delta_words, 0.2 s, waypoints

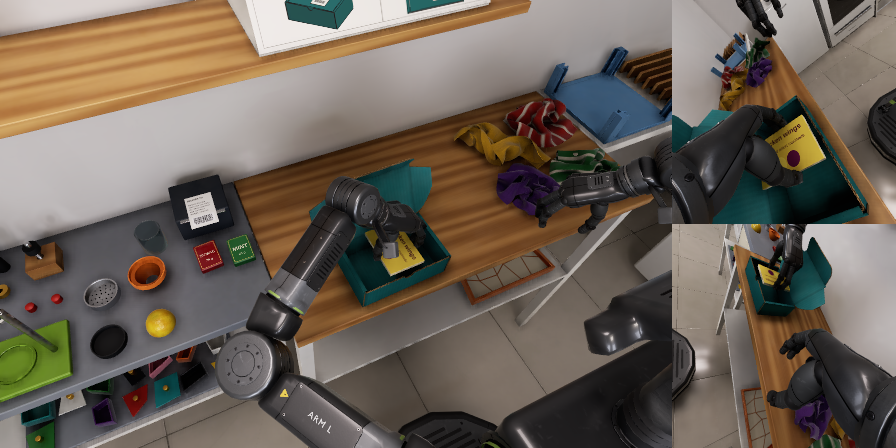R 471 691 510, 0 100 0, -96 0 29, 62, tips 15 8 124, 24 85 125, 6 85 125, -9 40 65, -21 39 60. L 138 745 484, 1 100 0, -90 0 -43, 75, tips 15 -2 125, 24 -91 125, 6 -92 125, -10 -43 56, -22 -41 51. Base. Camera 833, 1 81 59, 100 -1 0

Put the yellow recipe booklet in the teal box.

R right 0 open 1t500500500i500500500m500500500r500500500l500500500 L right 1 down 20 away 1 ccw 1 close 15t502477500i498518499m500505500r500500500l501501501 B500500500
